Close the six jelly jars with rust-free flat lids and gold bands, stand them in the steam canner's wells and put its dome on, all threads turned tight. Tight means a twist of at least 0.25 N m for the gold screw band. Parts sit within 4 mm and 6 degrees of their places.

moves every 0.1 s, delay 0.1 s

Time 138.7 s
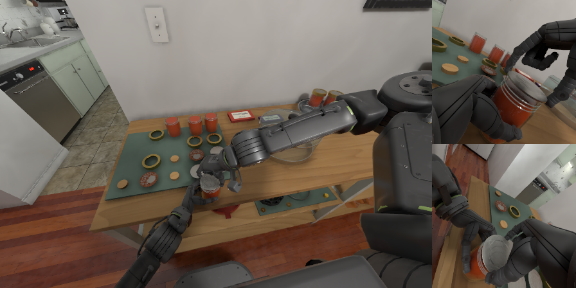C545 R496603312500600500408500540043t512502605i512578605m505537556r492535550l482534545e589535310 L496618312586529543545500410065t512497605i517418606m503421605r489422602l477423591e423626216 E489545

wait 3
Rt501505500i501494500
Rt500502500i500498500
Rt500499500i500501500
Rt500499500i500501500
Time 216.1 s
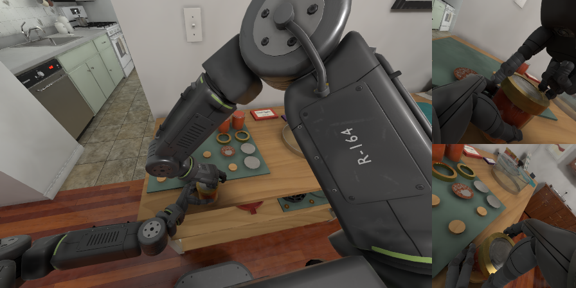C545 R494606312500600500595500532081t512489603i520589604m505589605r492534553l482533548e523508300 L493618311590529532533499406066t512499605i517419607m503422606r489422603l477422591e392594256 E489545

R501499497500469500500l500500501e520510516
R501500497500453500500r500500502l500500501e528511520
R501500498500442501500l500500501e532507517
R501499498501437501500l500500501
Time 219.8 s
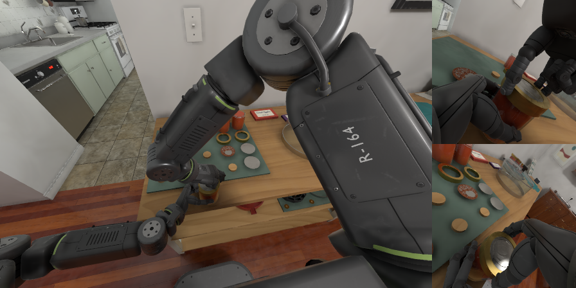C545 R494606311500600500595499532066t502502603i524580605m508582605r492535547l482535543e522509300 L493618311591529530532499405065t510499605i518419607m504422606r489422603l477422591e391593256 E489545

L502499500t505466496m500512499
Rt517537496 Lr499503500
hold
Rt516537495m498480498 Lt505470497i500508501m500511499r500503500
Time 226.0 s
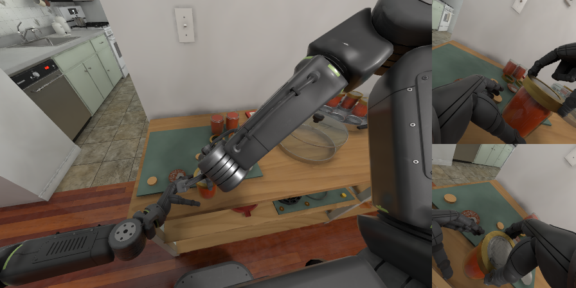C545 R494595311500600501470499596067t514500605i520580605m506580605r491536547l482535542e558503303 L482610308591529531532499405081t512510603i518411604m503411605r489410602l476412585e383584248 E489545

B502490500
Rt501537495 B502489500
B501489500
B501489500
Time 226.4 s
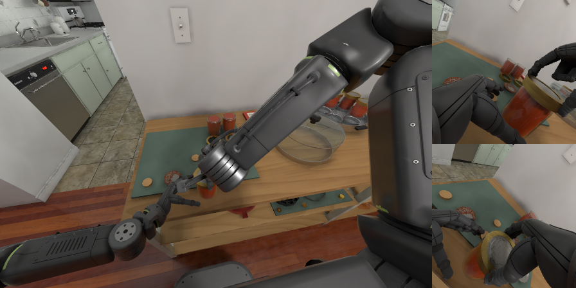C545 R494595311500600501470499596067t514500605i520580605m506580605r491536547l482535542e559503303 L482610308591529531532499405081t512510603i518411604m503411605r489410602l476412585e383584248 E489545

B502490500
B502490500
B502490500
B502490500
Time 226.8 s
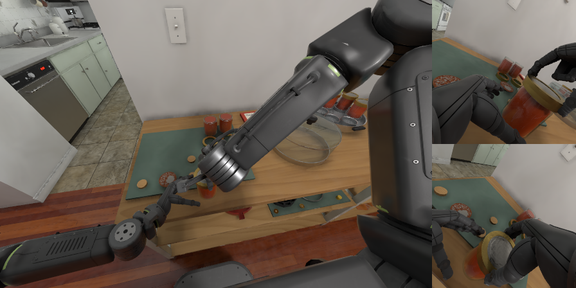C545 R494595311500600501470499596067t513500605i520580605m506580605r491536547l482535542e558503303 L482610308591529531532499405081t512510603i518411604m503411605r489410602l476412585e383584248 E489545

B502491500
B501491500
B501492500
B501492500
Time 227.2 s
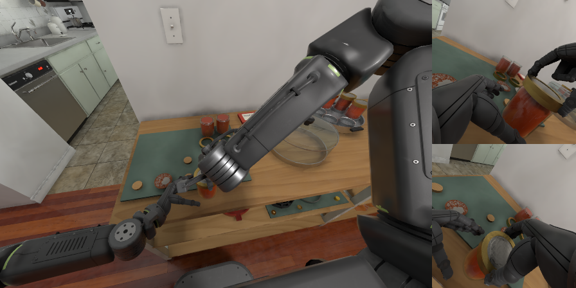C545 R494595311500600501470499596067t513500605i520580605m506580605r491536547l482535542e558503303 L482610308591529531532499405081t512510603i518411604m503411605r489410602l476412585e382584248 E489545

B502493500
B501493500
B501494500
B501495500
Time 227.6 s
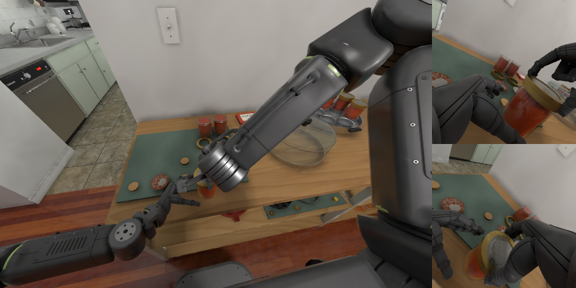C545 R494595311500600501470499596067t513500605i520580605m506580605r491536547l482535542e558503303 L482610308591529531532499405081t512510603i518411604m503411605r489410602l476412585e382584248 E489545

B501496500
B500497500
B500498500
B501498500
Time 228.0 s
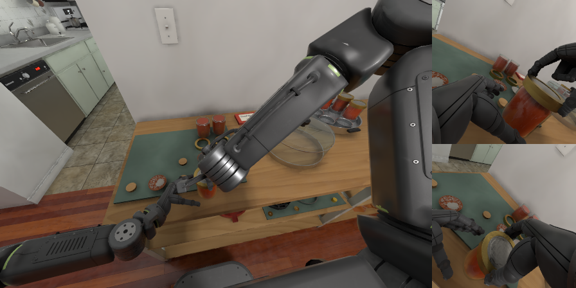C545 R494595311500600501470499596067t513500605i520580605m506580605r491536547l482535542e558503303 L482610308591529531532499405081t512510603i518411604m503411605r489410602l476412585e382584248 E489545

Rt500537495
hold
hold
B500498500
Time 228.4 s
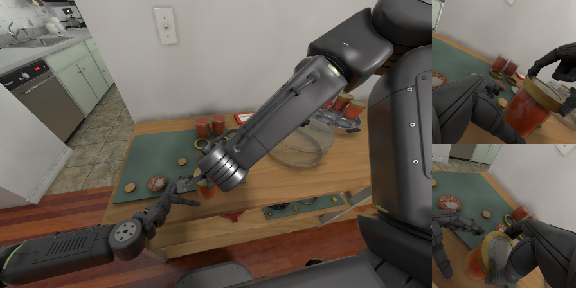C545 R494595311500600501470499596067t512500605i520580605m506580605r491536547l482535542e558503303 L482610308591529531532499405081t512510603i518411604m503411605r489410602l476412585e382584248 E489545

B500497500
B500496500
B501496500
Rt503537495m500481498 B501495500
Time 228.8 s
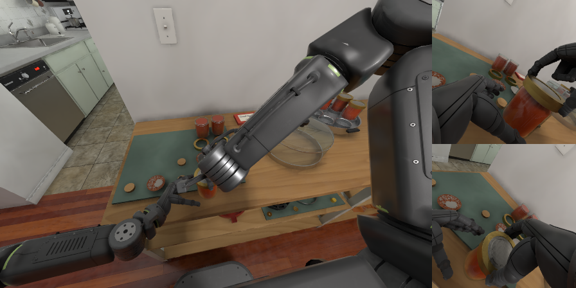C545 R494595311500600501470499596067t511500605i521580605m506580605r491536547l482535542e558503303 L482610308591529531532499405081t512510603i518411604m503411605r489410602l476412585e382584248 E489545

B501494500
B501493500
B502492500
B502492500
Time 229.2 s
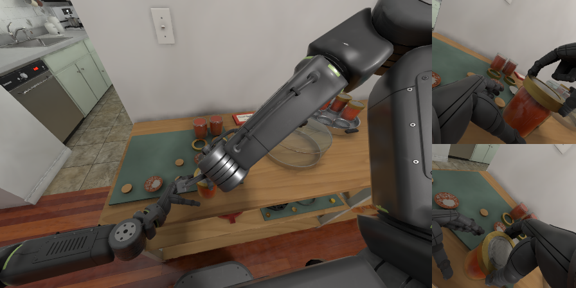C545 R494595311500600501470499596067t512500605i520580605m506580605r491536547l482535542e558503304 L482610308591529531532499405081t512510603i518411604m503411605r489410602l476412585e383584248 E489545

B501492500
B501491500
B502490501
Rt504537495i497480500 B502490501
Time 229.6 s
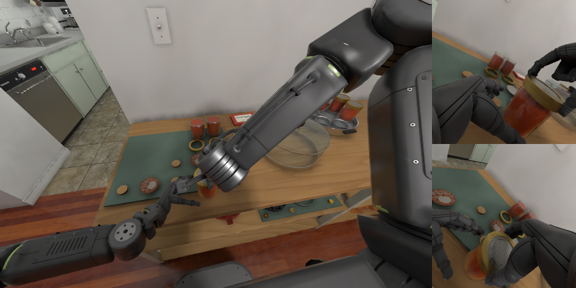C545 R494595311500600501470499596067t512500605i520580605m506580605r491536547l482535542e559503304 L482610308591529531532499405081t512510603i518411604m503411605r489410602l476412585e383584248 E489545

B502490500
B502490499
B502490500
B501489500
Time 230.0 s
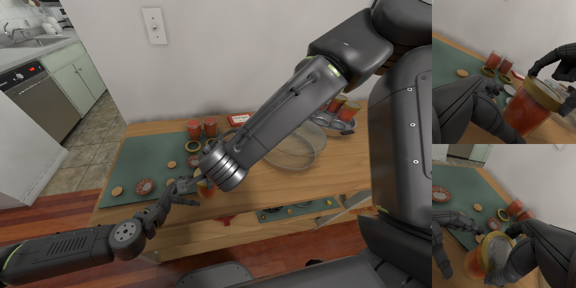C545 R494595311500600501470499596067t514500605i520580605m505580605r491536547l482535542e558503303 L482610308591529531532499405081t512510603i518411604m503411605r489410602l476412585e382584248 E489545

B501489500
B502490500
B502490500
Rt501537495 B502490500
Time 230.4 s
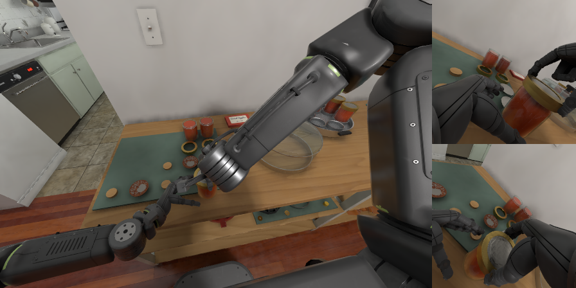C545 R494595311500600501470499596067t514500605i520580605m505580605r491536547l482535542e558503304 L482610308591529531532499405081t512510603i518411604m503411605r489410602l476412585e382584248 E489545

B502490500
B502490500
B501491500
B501492500
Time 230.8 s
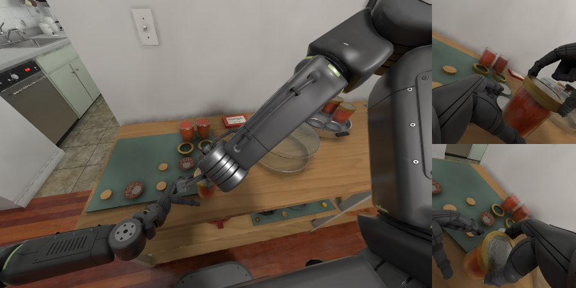C545 R494595311500600501470499596067t514500605i520580605m505580605r491536547l482535542e558503303 L482610308591529531532499405081t512510603i518411604m503411605r489410602l476412585e382584248 E489545

B502492500
Rt500537495i499480500 B502492500
B501493500
B501494500
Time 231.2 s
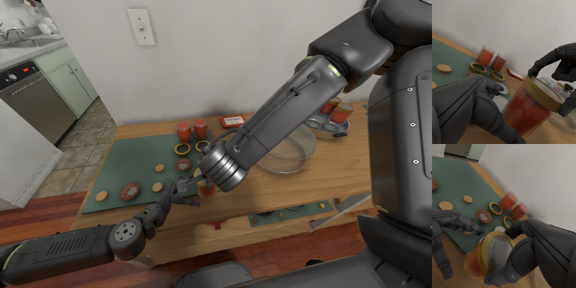C545 R494595311500600501470499596067t513500605i520580605m505580605r491536547l482535542e558503303 L482610308591529531532499405081t512510603i518411604m503411605r489410602l476412585e382584248 E489545

B501495500
B501496500
B500497500
B500498500
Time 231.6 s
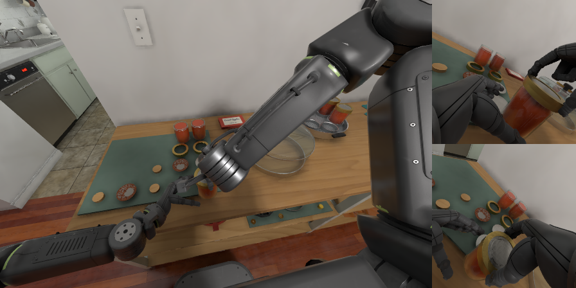C545 R494595311500600501470499596067t512500605i520580605m505580605r491536547l482535542e558503303 L482610308591529531532499405081t512510603i518411604m503411605r489410602l476412585e382584248 E489545

B500498500
hold
hold
B501499500
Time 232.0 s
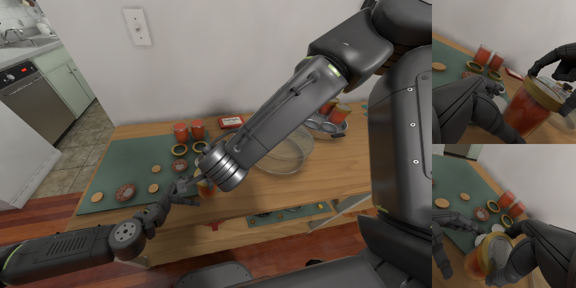C545 R494595311500600501470499596067t512500605i520580605m505580605r491536547l482535542e558503303 L482610308591529531532499405081t512510603i518411604m503411605r489410602l476412585e382584248 E489545

B501498500
Rt503537495 B500497500
B500496500
B501495500
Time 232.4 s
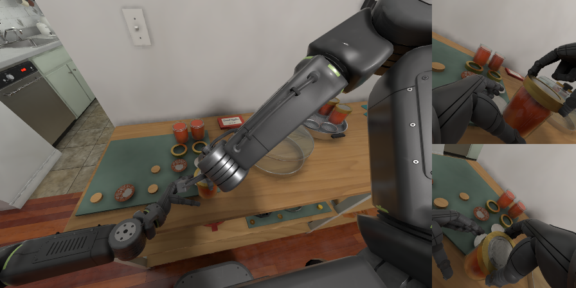C545 R494595311500600501470499596067t512500605i520580605m505580605r491536547l482535542e558503303 L482610308591529531532499405081t512510603i518411604m503411605r489410602l476412585e382584248 E489545

B501495500
B501494500
B501493500
B502492501
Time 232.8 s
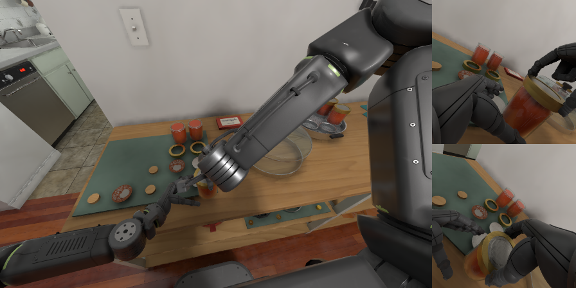C545 R494595311500600501470499596067t512500605i520580605m505580605r491536547l482535542e558503303 L482610308591529531532499405081t512510603i518411604m503411605r489410602l476412585e383584248 E489545

B502492500
B502491500
B501490500
B501490500
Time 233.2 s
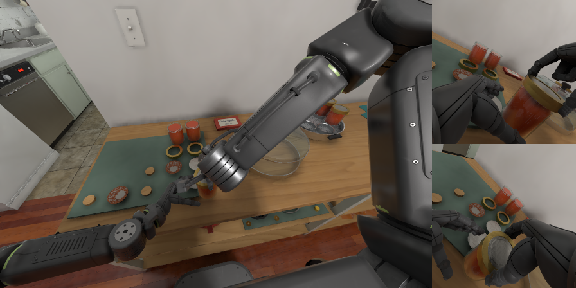C545 R494595311500600501470499596067t512500605i520580605m505580605r491536547l482535542e559503303 L482610308591529531532499405081t512510603i518411604m503411605r489410602l476412585e383584248 E489545

B502490500
B502490500
B502490500
B502490500
